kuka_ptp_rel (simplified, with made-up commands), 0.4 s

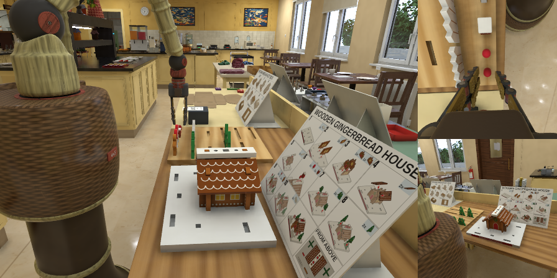R joints -63 42 22 92 0 24 144, 293 514 66, 0 -1 -100, -99 -17 0, 37. Torso joints 348. Base. Camera 594 -718 445, -12 93 -35, 99 13 1

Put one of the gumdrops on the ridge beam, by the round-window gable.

PTP_REL {A1 0.02, A2 1.97, A3 0.93, A4 -1.04, A5 0.27, A6 -2.34, A7 -0.30}
